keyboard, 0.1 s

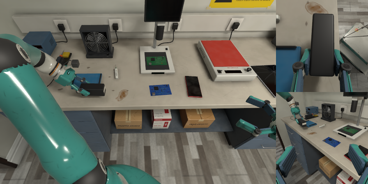R 326 384 235, -77 9 63, 63 0 77, 96. L -239 519 431, 63 78 -1, -2 0 -100, 39. Camera 592, 0 78 62, 100 0 0

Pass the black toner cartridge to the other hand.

R> a13 f8 w15 q2 x32 L> d21 r2 w7 e2 x13
